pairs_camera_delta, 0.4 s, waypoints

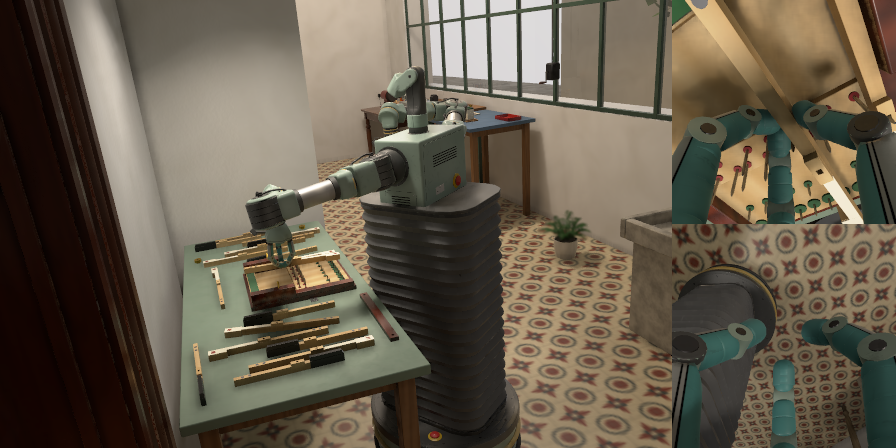R 243 -220 2322, 12 94 32, 94 -20 26, 32, tips 0 -24 147, 20 12 147, -21 12 146. L -184 135 1907, 8 92 37, -25 -34 90, 7, tips 0 15 146, 6 -8 143, -5 -8 143. Base. Camera 771, -12 -94 -31

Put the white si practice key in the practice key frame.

R: position x=+0 y=+0 z=+0 grip=+1 thumb thumb_x=+0 thumb_y=+0 thumb_z=+0 index index_x=+0 index_y=+0 index_z=+0 middle middle_x=+0 middle_y=+0 middle_z=+0 | L: position x=+2 y=+15 z=+5 grip=-7 thumb thumb_x=+0 thumb_y=-19 thumb_z=-10 index index_x=-13 index_y=+12 index_z=-10 middle middle_x=+14 middle_y=+12 middle_z=-11 | base forward=+0 left=+0 turn_left=+0.0
